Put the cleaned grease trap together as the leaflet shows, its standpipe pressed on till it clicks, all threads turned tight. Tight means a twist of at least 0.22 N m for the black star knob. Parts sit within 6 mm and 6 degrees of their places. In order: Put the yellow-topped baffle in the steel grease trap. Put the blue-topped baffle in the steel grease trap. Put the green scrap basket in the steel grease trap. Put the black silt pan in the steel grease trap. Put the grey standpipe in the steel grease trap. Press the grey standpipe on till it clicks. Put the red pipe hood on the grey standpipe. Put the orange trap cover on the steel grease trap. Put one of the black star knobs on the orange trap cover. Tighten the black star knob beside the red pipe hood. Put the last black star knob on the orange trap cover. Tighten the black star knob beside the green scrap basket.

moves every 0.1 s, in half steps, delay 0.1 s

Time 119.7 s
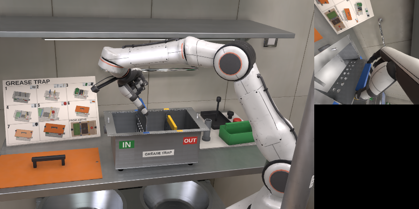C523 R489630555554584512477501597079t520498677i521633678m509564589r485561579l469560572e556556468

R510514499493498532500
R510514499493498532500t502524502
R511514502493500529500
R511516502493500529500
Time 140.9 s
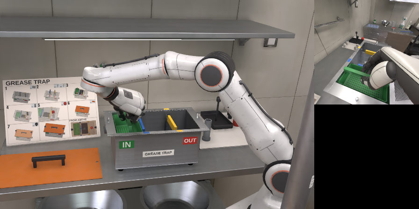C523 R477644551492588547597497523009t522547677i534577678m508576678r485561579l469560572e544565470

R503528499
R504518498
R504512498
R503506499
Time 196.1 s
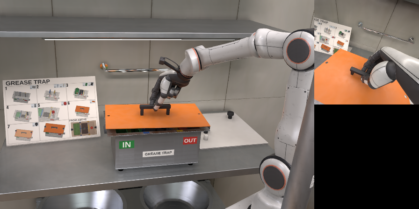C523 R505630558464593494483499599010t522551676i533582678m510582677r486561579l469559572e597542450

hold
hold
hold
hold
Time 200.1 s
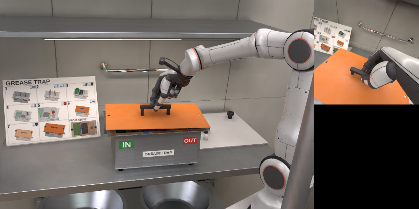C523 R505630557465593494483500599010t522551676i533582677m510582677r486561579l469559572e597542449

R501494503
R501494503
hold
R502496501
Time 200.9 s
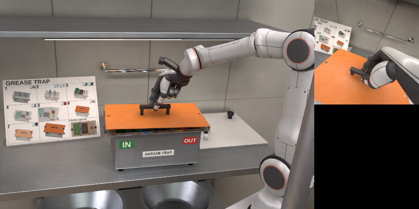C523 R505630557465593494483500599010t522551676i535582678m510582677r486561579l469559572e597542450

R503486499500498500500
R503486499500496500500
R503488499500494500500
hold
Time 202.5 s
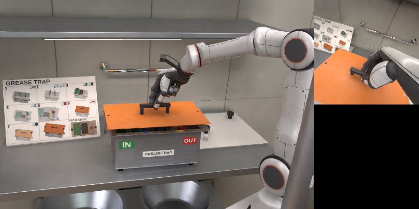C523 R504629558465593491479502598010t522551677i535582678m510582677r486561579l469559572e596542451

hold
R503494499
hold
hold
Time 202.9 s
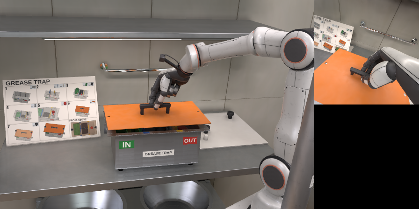C523 R504629558466593490479503598010t522551677i535582678m510582677r486561579l469559572e596542451

Rt503527490i497489496m498487494
hold
R503492499499502502500
R503496499
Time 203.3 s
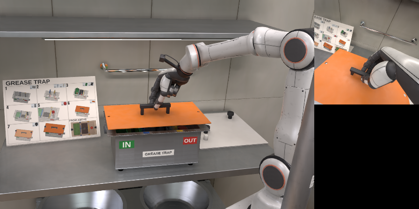C523 R504629558466593490479503598010t521551676i534582678m509582678r486561579l469559572e596542451

R504500498
R504504498
R504504498
R502508497
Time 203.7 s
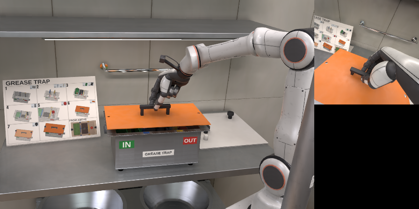C523 R504630558465593490480503598010t521551676i534582678m508582677r486561579l469559572e596542451

R503492499
R503492499
hold
hold
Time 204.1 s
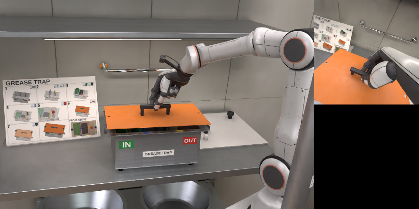C523 R505630558465593490480503598010t521551676i534582678m508582677r486561579l469559572e596542451

hold
hold
hold
R501494498
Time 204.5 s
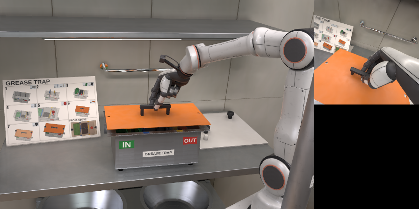C523 R504630558465593490480503598010t521551676i534582678m508582677r486561579l469559572e596542452

R499494497
R499492497500498500500
hold
R503494499500498500500
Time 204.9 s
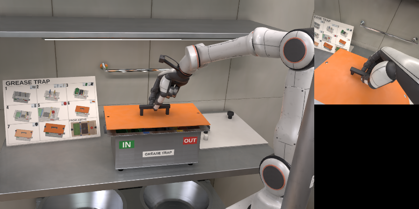C523 R504630558466593489479503598010t521551676i534582678m508582677r486561579l469559572e596542452

hold
hold
R503492499502498501500
hold
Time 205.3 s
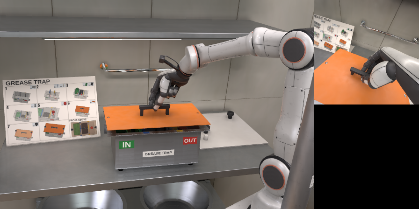C523 R504630558466593489478503597010t521551676i534582678m508582677r486561579l469559572e595542452

R504494498
R504494498
hold
R503494499
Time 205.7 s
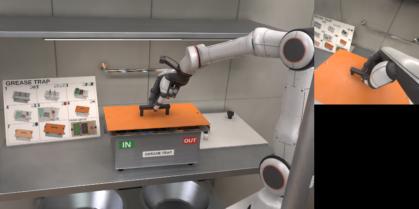C523 R504630558466593489477503597010t521551676i534582678m508582678r486561579l469559572e596542452

R503496499500502500500
hold
R504492498
hold
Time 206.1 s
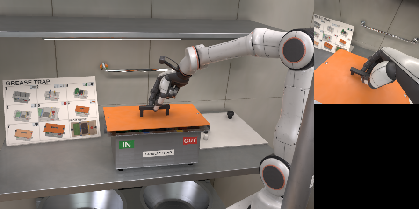C523 R504631558466593490478503598010t521551676i534582678m508582678r486561579l469559572e595542452

hold
R503494499
R503498499
R504502498
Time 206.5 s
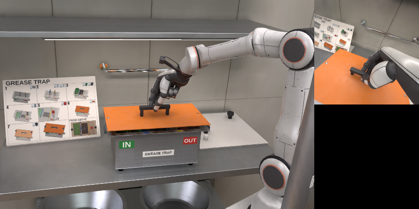C523 R504631558466593490478503598010t521551676i534582678m508582678r486561579l469559572e596542452

R504504498
R504504498502500501500
R503502499
R504504498
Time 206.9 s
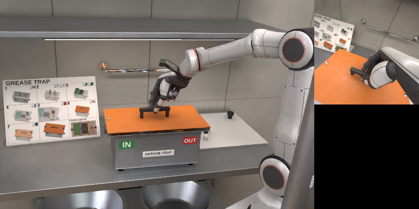C523 R504633558465593490478502598010t521551676i534582678m508582678r486561579l469559572e595542452

R504504498
R504504498502500501500
R503502499
hold
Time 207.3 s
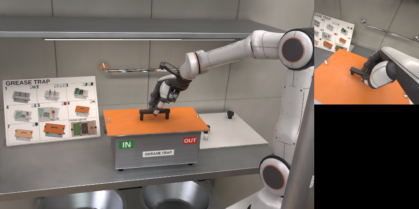C523 R504635558465593491478501598010t521551676i534582678m508582677r486561579l469559572e595542452

hold
R504504498t502519494i499492497m500491496
R504506498t501505498i500498499m500497499
Rt500499500i500501500m500501500
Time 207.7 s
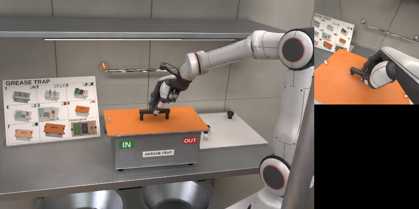C523 R504636558465593491478501598011t521551676i534583678m509582678r486561579l469559572e595542452

R501504498t500499500i500501500m499501500
Rt500499500i500502500m500502500
R502502497t500498500i500503500m500502500
Rt500494500i500506500m500506500r500499502l500499502
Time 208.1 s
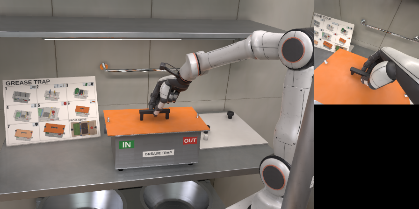C523 R504636558465593491478501598015t522548677i534585678m509585678r486561579l469559572e595542453

Rm500505500r500498506l501498505
Ri500503500r500495507l501497508
R503496499t500499500r500498508l501498505
R503480499
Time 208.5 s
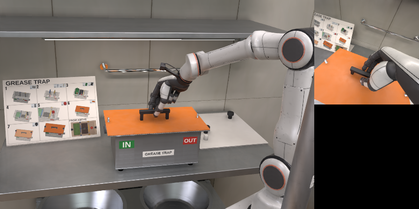C523 R504636557465593491478502598026t521543677i534590678m509590678r486557586l469557578e595542453

R503464499r500500506l500500502
R500458500r500500503
R500464500r500500503l501500502
R501480498r500500502l501500502
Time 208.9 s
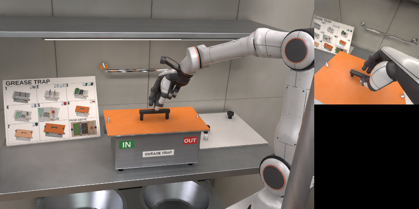C523 R504629557465593491478501598026t521543677i534590678m509590678r486557592l469556581e596542451

R503490499l501500502
Rl500500503
hold
hold
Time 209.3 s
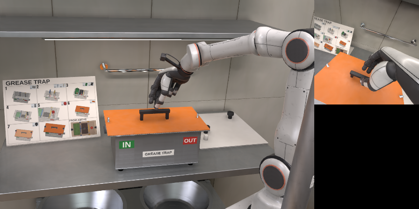C523 R504628558465593491478501598026t521543677i534590678m509590678r486557594l469556584e597542450

Rt500494502i499508503m500495497
Rt499477503i497528504m499479480
Rt500457502i496544502m499474455l501499500
Rt500451497i492545497m500479440
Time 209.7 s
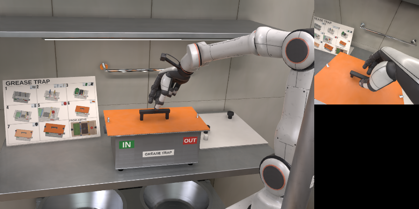C523 R504628558465593491478502598041t521529679i532608682m508575665r486557594l469556584e597542450

Rt501463495i493531494m501493451
Ri492515495m501500475
Rm501501491
hold
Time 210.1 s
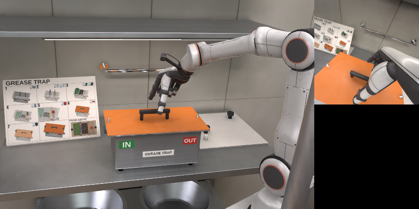C523 R504628558465593491478502598097t522485675i523643678m508562608r486557594l470555584e597542450

R504500501t500502501i499499500
R523502513t500508501i500493500
R543506529501502498500t500512501i500490500
R567508544501504496500t500514501i500491499
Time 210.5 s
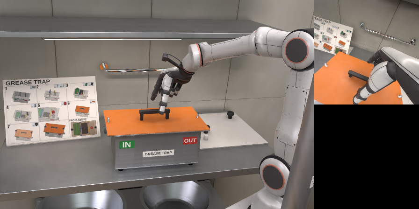C523 R507628559465593491478501598091t522488676i522638679m509562606r486557594l470555584e597542450

R583512555500508493500i500491500
R594514565501512491500i500488500
R600516569503516488500t500502498i500488500
R600516569504518486500t500508499i500490499
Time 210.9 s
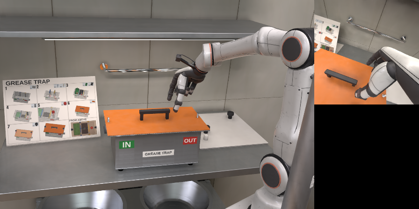C523 R525631572469595493485502599071t522501677i522624678m509562606r486557594l470555584e596542453

R601520572503520485500t500511500i500489500
R598526573502522482500t500512500i500488500
R594530572505522482500t500512500i500488500
R590542574505524482500t500511500i500495500
